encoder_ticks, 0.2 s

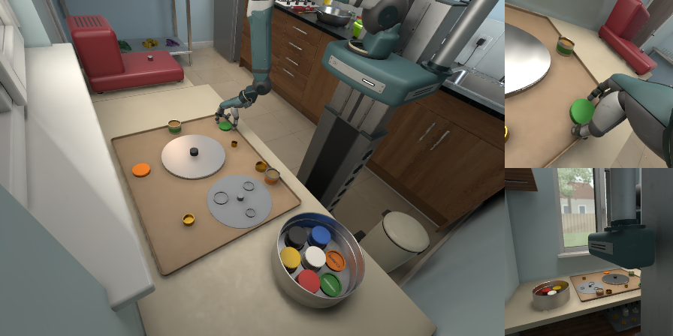R joints 44 73 118 -50 19, 385 -283 20, 18 10 -98, 50 -86 0, 41, tips 15 8 124, 15 85 126, 6 43 74. Torso joints 827. Base. Camera 815 434 626, -46 -53 -71, -83 54 14
2554,2877,3391,1484,2267,41,15,8,124,15,85,126,6,43,74,827,0,0,2048

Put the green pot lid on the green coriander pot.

2554,2880,3388,1483,2267,37,15,13,124,15,81,126,6,43,74,827,0,0,2048
